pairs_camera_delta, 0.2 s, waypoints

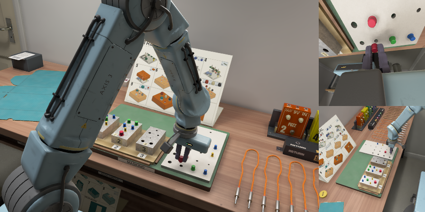R 62 151 816, -12 86 50, 91 30 -29, 12. Base. Camera 1441, 6 -88 -47

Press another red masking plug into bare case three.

position x=-20 y=-21 z=+3 rotation rx=-0.7 ry=+0.5 rz=-1.0 grip=-12 | base forward=+0 left=+0 turn_left=+0.0
